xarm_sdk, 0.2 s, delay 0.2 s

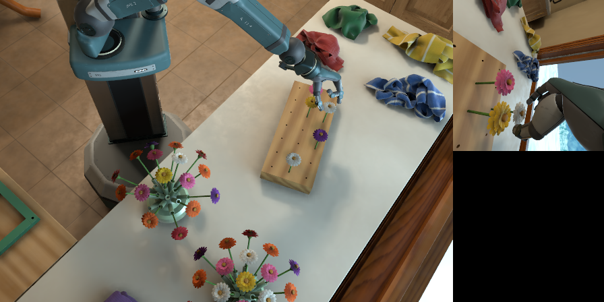R 351 679 150, 55 15 -82, -26 97 0, 32, tips 15 14 124, 15 79 125, 6 43 74. Base. Camera 1047 192 1177, -49 11 -87, 18 98 3
arm.set_servo_cartesian([351.3, 679.1, 150.4, 179.7, 34.8, -165.2])
arm.set_gripper_position(287)
arm.move_thumb(15.3, 13.8, 124.2)
arm.move_index(15.2, 79.1, 125.4)
arm.move_middle(6.4, 43.4, 74.0)
base.move(0.0, 0.0, 0.0)

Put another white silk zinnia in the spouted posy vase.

arm.set_servo_cartesian([351.6, 678.5, 141.3, 179.6, 34.9, -165.2])
arm.set_gripper_position(206)
arm.move_thumb(15.2, 18.4, 124.2)
arm.move_index(15.1, 71.4, 125.5)
arm.move_middle(6.5, 43.4, 74.1)
